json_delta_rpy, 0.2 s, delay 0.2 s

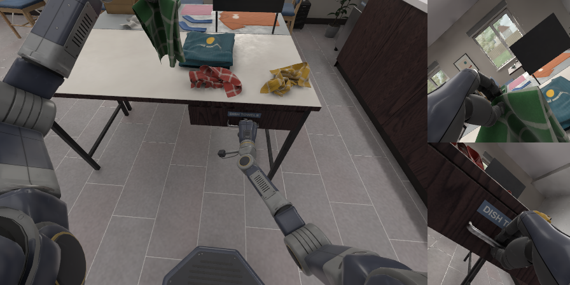R 691 -74 690, 79 0 -61, 61 1 79, 0, tips 15 42 123, 21 50 125, 5 46 123, -12 48 121, -28 55 110. L 775 249 1141, 64 -6 -77, -76 6 -64, 0, tips 16 -46 121, 21 -60 125, 4 -59 124, -13 -55 122, -27 -57 109. Base. Head 5 52. Camera 111 7 1302, 61 5 -79, 9 -100 0

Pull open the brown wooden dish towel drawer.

{"right": {"position": {"x": -15.2, "y": -0.9, "z": 0.0}}}
